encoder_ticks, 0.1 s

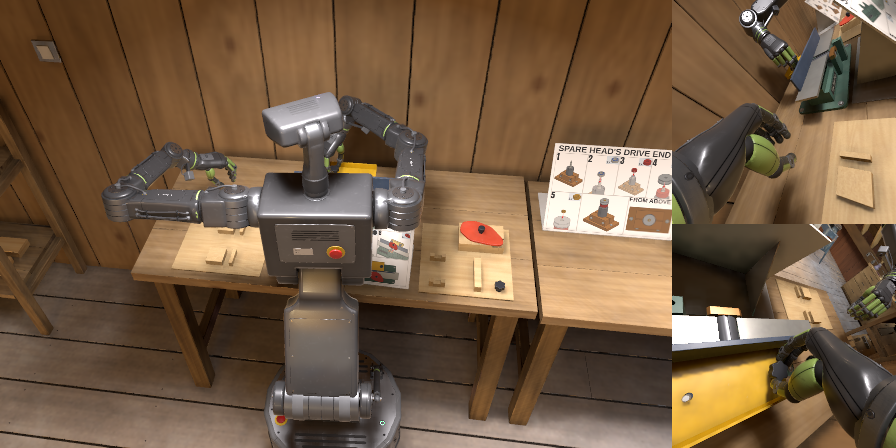R joints 80 10 -82 55 113 -89 -89, 501 -1 146, 3 -4 -100, -69 73 -5, 26, tips 15 24 124, 24 66 125, 6 65 125, -10 40 65, -21 39 59. L joints 72 91 -85 104 137 -48 -71, 402 352 168, 13 -23 -97, -48 84 -26, 24, tips 15 -27 124, 21 -66 126, 5 -66 125, -13 -67 121, -27 -68 110. Torso joints 468. Base. Camera -1079 -141 1501, 69 6 -72, 5 -100 -3
2964,2160,1120,2676,3329,1032,1036,26,15,24,124,24,66,125,6,65,125,-10,40,65,-21,39,59,2870,3081,1075,3233,3607,1500,1235,24,15,-27,124,21,-66,126,5,-66,125,-13,-67,121,-27,-68,110,468,0,0,2048

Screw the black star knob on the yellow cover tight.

2959,2182,1125,2709,3323,1065,1094,11,16,38,122,23,58,124,6,61,124,-10,40,62,-20,39,57,2871,3081,1076,3234,3606,1500,1235,24,15,-27,124,21,-66,126,4,-66,125,-13,-66,121,-27,-69,110,468,0,0,2048
